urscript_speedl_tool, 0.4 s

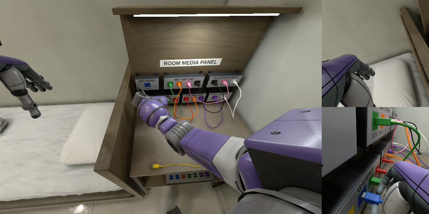R 6 515 536, 7 85 52, 98 -14 10, 11, tips 17 29 106, 17 66 108, 6 43 73, -10 41 65. L -320 189 216, 0 100 0, 45 0 -89, 96, tips 15 12 123, 21 -106 124, 4 -106 125, -13 -107 122. Base. Head -27 46. Camera 1376, 0 72 70, 100 0 0

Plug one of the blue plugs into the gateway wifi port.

speedl(in_tool([-0.032, -0.001, -0.015, 0.00, 0.00, 0.00]), a=5) # right
rq_move(226) # right
set_thumb([0.000, 0.000, 0.000]) # right
set_index([0.000, 0.000, 0.000]) # right
set_middle([0.000, 0.000, 0.000]) # right
set_ring([0.000, 0.000, 0.000]) # right
speedl(in_tool([0.000, 0.000, 0.000, 0.00, 0.00, 0.00]), a=5) # left
rq_move(0) # left
set_thumb([0.000, 0.000, 0.000]) # left
set_index([0.000, 0.000, 0.000]) # left
set_middle([0.000, 0.000, 0.000]) # left
set_ring([0.000, 0.000, 0.000]) # left
set_base([0.000, 0.000, 0.000])
set_head([0.00, 0.00])
